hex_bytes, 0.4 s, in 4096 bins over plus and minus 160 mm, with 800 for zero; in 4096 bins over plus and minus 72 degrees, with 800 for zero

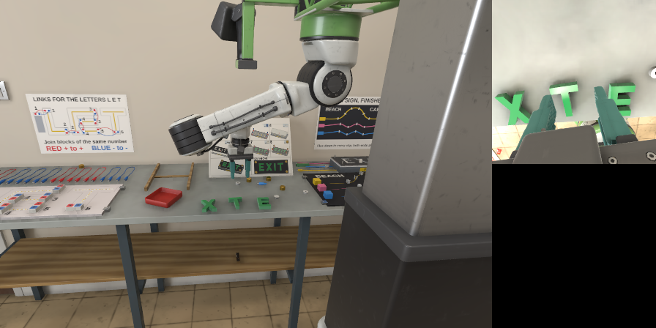R -15 430 995, 0 100 0, 98 0 22, 50. Base. Camera 537, 1 36 93, 100 -2 0

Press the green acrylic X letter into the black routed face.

800800800800800800770631B47803
